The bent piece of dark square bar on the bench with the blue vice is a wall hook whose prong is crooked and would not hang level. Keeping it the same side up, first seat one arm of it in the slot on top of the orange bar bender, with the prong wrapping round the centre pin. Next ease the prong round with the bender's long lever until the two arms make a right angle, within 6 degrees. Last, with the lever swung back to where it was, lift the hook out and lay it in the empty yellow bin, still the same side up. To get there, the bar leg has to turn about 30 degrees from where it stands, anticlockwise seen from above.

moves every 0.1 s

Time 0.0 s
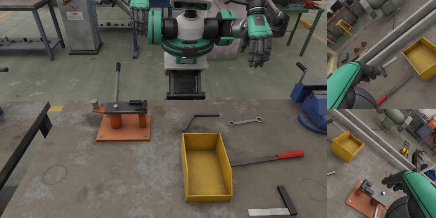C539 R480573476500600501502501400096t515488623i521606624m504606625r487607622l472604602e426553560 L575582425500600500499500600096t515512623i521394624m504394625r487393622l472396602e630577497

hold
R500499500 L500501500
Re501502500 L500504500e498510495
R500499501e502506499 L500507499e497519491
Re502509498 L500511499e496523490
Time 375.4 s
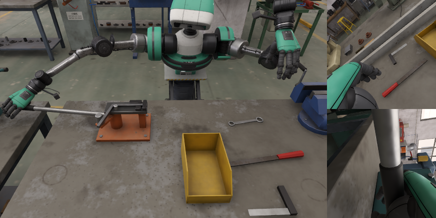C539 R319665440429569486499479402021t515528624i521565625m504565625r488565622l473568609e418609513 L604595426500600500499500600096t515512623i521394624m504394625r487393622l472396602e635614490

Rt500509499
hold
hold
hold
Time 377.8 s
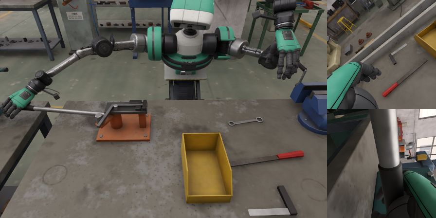C539 R319665440430570485498477403021t515529624i521565625m504565625r488565622l473568609e418610513 L604594426500600500499500600096t515512623i521394624m504394625r487393622l472396602e635614490

Rt500507499
R508500486
hold
Rt500508500
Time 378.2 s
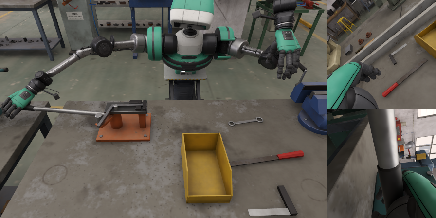C539 R319664440430570484497475403021t515528624i521565625m504565625r488565622l473568609e418610513 L604594426500600500499500600096t515512623i521394624m504394625r487393622l472396602e635614490

hold
hold
Rt501510499
hold
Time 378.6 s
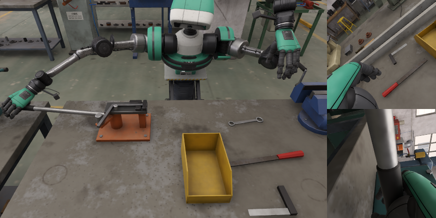C539 R319665440431571484495474404023t514527625i521565625m504565625r488565622l473568609e418610513 L604594426500600500499500600096t515512623i521394624m504394625r487393622l472396602e635614490

Rt501511499
hold
Rt502512498
R509500485
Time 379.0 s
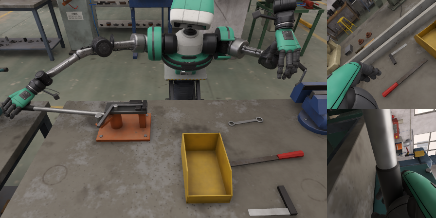C539 R319665440431571484494473404022t515527625i521565625m504565625r488565622l473568609e418611513 L604594426500600500499500600096t515512623i521394624m504394625r487393622l472396602e635614490

hold
Rt501511498
Rt501510499
hold
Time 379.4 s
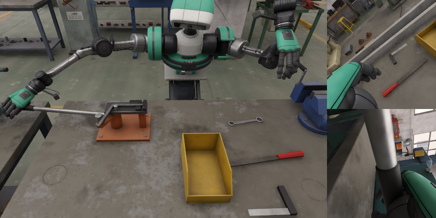C539 R319665440431571484494473404020t515530624i521565625m504565625r488565622l473568609e418611513 L604594426500600499499500600096t515512623i521394624m504394625r487393622l472396602e635614490

hold
hold
hold
hold
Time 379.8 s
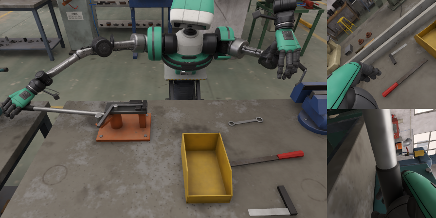C539 R319665440431571484494473404021t515529625i521565625m504565625r488565622l473568609e418611513 L604594426500600500499500600096t515512623i521394624m504394625r487393622l472396602e635614490

Rt500510498
hold
hold
hold
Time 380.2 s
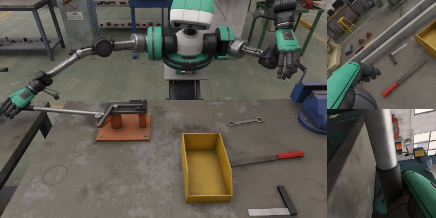C539 R319665440431571484494473404020t515530624i521565625m504565625r488565622l473568609e418611513 L604594426500600500499500600096t515512623i521394624m504394625r487393622l472396602e635614490

hold
Rt501508499
hold
R509500485
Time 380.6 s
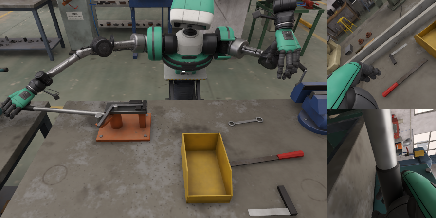C539 R319665440431571484494473404020t515530624i521565625m504565625r488565622l473568609e418611513 L604594426500600500499500600096t515512623i521394624m504394625r487393622l472396602e635614490

Rt500508500
hold
Rt500508499
hold
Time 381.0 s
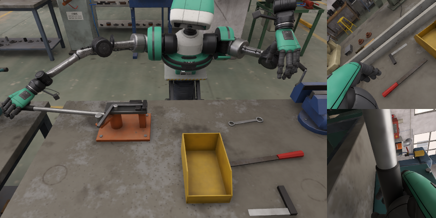C539 R319665440431571484494473404022t515527625i521565625m504565625r488565622l473568609e418611513 L604594426500600500499500600096t515512623i521394624m504394625r487393622l472396602e635614490

hold
Rt501510499
hold
hold
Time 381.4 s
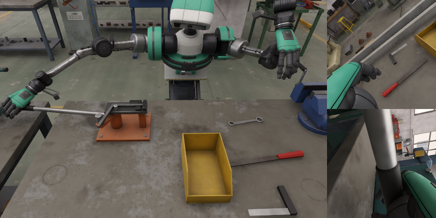C539 R319665440431571484494473404022t515528625i521565625m504565625r488565622l473568609e418611513 L604594426500600500499500600096t515512623i521394624m504394625r487393622l472396602e635614490

hold
hold
hold
hold
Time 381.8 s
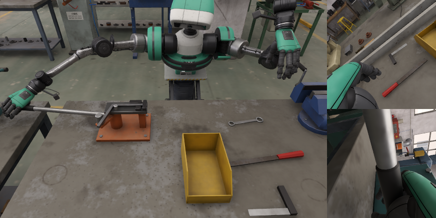C539 R319665440431571484494473404022t515528625i521565625m504565625r488565622l473568609e418611513 L604594426500600500499500600096t515512623i521394624m504394625r487393622l472396602e635614490

hold
hold
Rt502511498
hold
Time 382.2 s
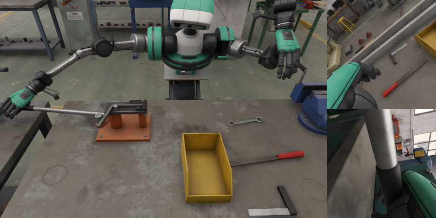C539 R319665439431571484494473404022t515528625i521565625m504565625r488565622l473568609e418611513 L604594426500600500499500600096t515512623i521394624m504394625r487393622l472396602e635614490

hold
hold
hold
hold
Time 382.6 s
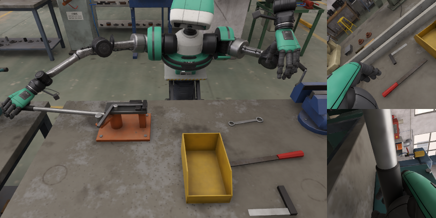C539 R319665439431571484494473404020t516530624i521565625m504565625r488565622l473568609e418611513 L604594426500600500499500600096t515512623i521394624m504394625r487393622l472396602e635614490

Rt500509499
hold
Rt500508499
hold
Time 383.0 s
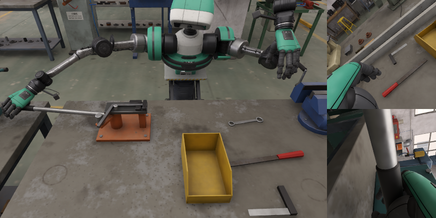C539 R319665439431571484495473404021t515529624i521565625m504565625r488565622l473568609e418611513 L604594426500600500499500600096t515512623i521394624m504394625r487393622l472396602e635614490

hold
hold
hold
hold
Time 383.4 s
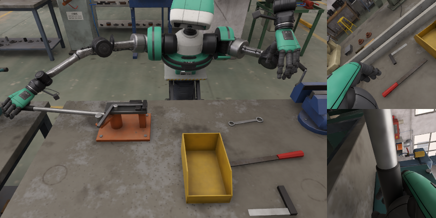C539 R319665439431571484495473404021t515529624i521565625m504565625r488565622l473568609e418611513 L604594426500600500499500600096t515512623i521394624m504394625r487393622l472396602e635614490

hold
hold
hold
hold
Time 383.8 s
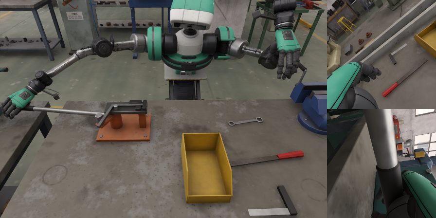C539 R319665439431571484495473404021t515529624i521565625m504565625r488565622l473568609e418611513 L604594426500600500499500600096t515512623i521394624m504394625r487393622l472396602e635614490

hold
Rt501508499
hold
hold
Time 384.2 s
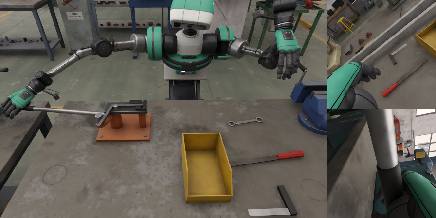C539 R319665439431571484495474404021t515529624i521565625m504565625r488565622l473568609e418611513 L604594426500600500499500600096t515512623i521394624m504394625r487393622l472396602e635614490

hold
hold
hold
hold
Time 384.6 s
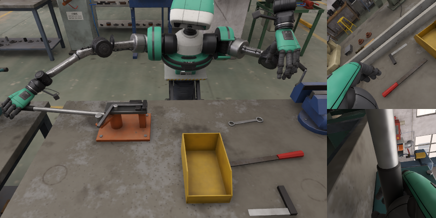C539 R319665439431570484496475403021t515529624i521565625m504565625r488565622l473568609e418611513 L604594426500600500499500600096t515512623i521394624m504394625r487393622l472396602e635614490

hold
hold
hold
hold
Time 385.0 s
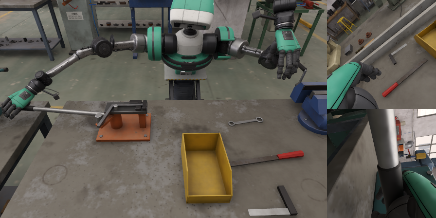C539 R319665439430570485497475403021t515529624i521565625m504565625r488565622l473568609e418611513 L604595426500600500499500600096t515512623i521394624m504394625r487393622l472396602e635614490

hold
hold
Rt500507499
hold
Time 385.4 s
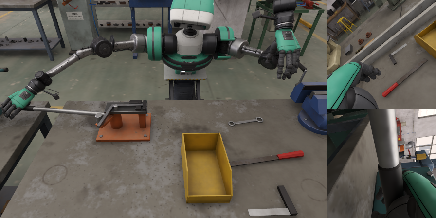C539 R319665439430570485497476403021t515529624i521565625m504565625r488565622l473568609e418611512 L604595426500600500499500600096t515512623i521394624m504394625r487393622l472396602e635614490

hold
hold
hold
hold
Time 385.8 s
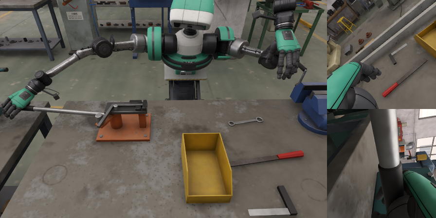C539 R319665439430570485498477403021t515529624i521565625m504565625r488565622l473568609e418611512 L604595426500600500499500600096t515512623i521394624m504394625r487393622l472396602e635614490

Rt501508499
hold
hold
hold
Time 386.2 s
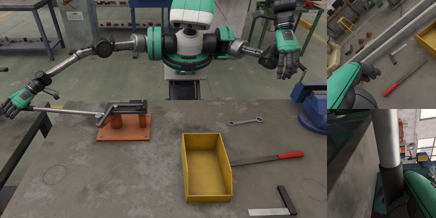C539 R319664439429569485499478402021t515529624i521565625m504565625r488565622l473568609e418610512 L604595426500600500499500600096t515512623i521394624m504394625r487393622l472396602e635614490

hold
R508500487
hold
hold
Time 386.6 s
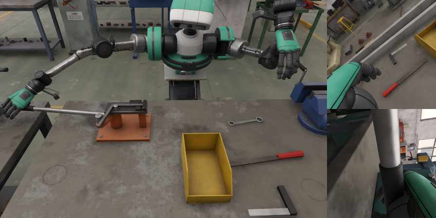C539 R319665439429569486499479402021t515529624i521565625m504565625r488565622l473568609e418610512 L604595426500600500499500600096t515512623i521394624m504394625r487393622l472396602e635614490

hold
hold
hold
hold
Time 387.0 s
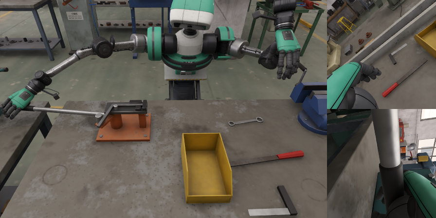C539 R319665439429569486499479402021t515529624i521565625m504565625r488565622l473568609e419610512 L604595426500600500499500600096t515512623i521394624m504394625r487393622l472396602e635614490

hold
hold
hold
hold
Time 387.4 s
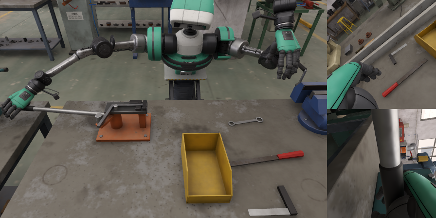C539 R319665439429569486499479402021t515529624i521565625m504565625r488565622l473568609e419610512 L604595426500600500499500600096t515512623i521394624m504394625r487393622l472396602e635614490

hold
R508499486
hold
hold
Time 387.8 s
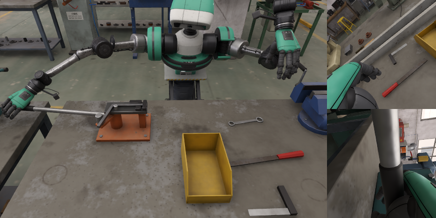C539 R318664439429569486499479402021t515529624i521565625m504565625r488565622l473568609e419611512 L604595426500600500499500600096t515512623i521394624m504394625r487393622l472396602e635614490

hold
hold
hold
hold
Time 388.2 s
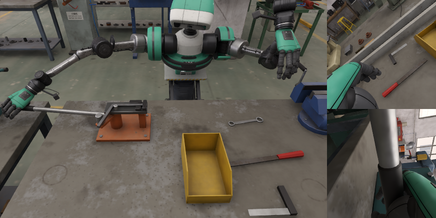C539 R318664439430570485497477403021t515529624i521565625m504565625r488565622l473568609e418611512 L604595426500600500499500600096t515512623i521394624m504394625r487393622l472396602e635614490

Rt500508499
hold
hold
hold
